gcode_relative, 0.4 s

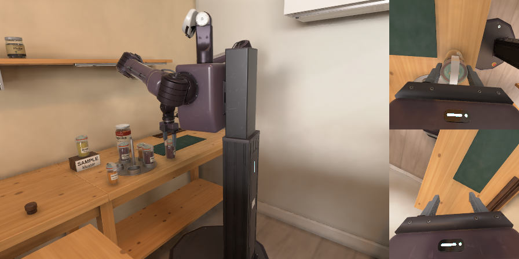R 317 -517 235, 0 0 -100, 93 37 0, 73. L 337 -114 88, -1 0 -100, -97 23 1, 59. Base. Camera -410 938 494, 47 -85 -25, -88 -48 -3

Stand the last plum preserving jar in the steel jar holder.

T1 G91 G1 X0.1 Y-0.3 Z-0.2
T2 G91 G1 X1.2 Y5.5 Z44.0 A0.0 B0.0 C0.0 S49.9
